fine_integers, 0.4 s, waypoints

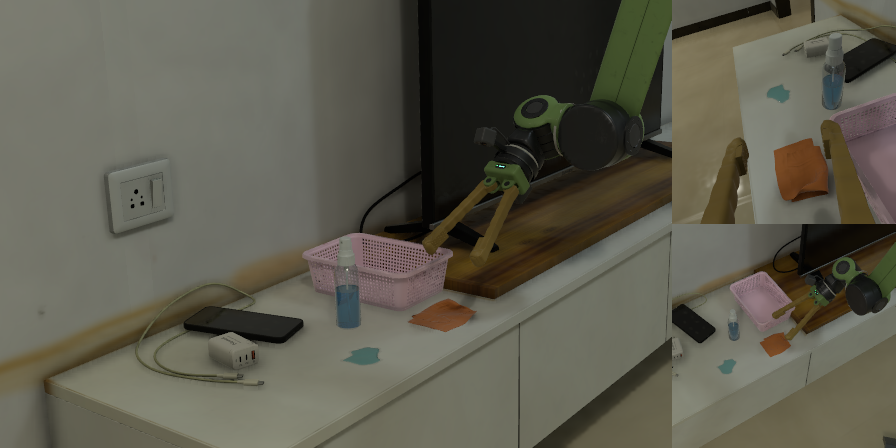R 434 653 106, -49 65 -58, 81 59 -1, 77. Camera -997 946 563, 96 -8 -27, -10 -99 -4
43430,65302,10564,-10146,-19966,-5115,7716

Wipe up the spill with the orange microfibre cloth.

43644,65361,10204,-10158,-20073,-5152,7416
